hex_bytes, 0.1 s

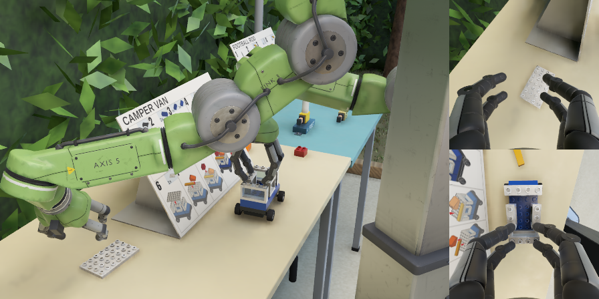R 78 516 1034, 3 100 5, 94 -1 -34, 28, tips 18 -21 147, 18 22 146, -18 24 148, -18 -24 147. L -280 534 832, 4 77 63, 100 -1 -6, 60, tips 18 38 147, 18 -38 147, -18 -38 147, -18 38 147. Base. Camera 629, 0 40 92, 100 0 0

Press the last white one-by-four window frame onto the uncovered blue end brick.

8008008008077F7801C778008008008008008008007ED7E9800800800800800800800800800855800800800800800800800800800800800800800800800
